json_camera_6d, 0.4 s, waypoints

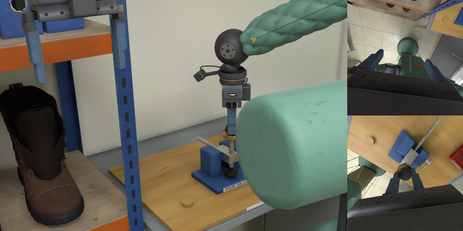R 150 29 1096, 4 93 36, 14 -37 92, 31. L -134 -71 617, 4 93 36, 86 -22 47, 110. Base. Camera 1515, -4 -93 -36
{"right": {"position": [0.150, 0.029, 1.096], "rotation": [-0.989, -0.017, 0.149, 0.145, -0.365, 0.920], "gripper": 0.031}, "left": {"position": [-0.134, -0.071, 0.617], "rotation": [-0.517, -0.289, 0.806, 0.855, -0.220, 0.470], "gripper": 0.110}, "base": [0.000, 0.000, 0.000]}

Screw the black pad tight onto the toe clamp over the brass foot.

{"right": {"position": [0.151, 0.029, 1.096], "rotation": [-0.999, 0.049, -0.017, -0.034, -0.363, 0.931], "gripper": 0.046}, "left": {"position": [-0.134, -0.070, 0.616], "rotation": [-0.517, -0.290, 0.805, 0.855, -0.220, 0.469], "gripper": 0.110}, "base": [0.000, 0.000, 0.000]}
